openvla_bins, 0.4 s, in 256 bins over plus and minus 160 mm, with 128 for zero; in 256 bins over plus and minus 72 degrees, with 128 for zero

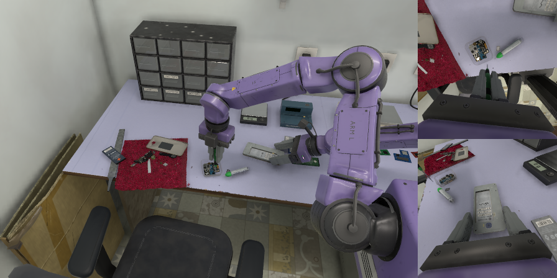R 240 52 1042, -77 20 60, 37 -62 69, 68. L 22 54 910, -1 75 67, 89 31 -34, 13. Camera 756, 0 -74 -67

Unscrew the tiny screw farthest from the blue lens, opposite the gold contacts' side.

128 128 128 128 128 128 161 128 127 127 128 128 128 0
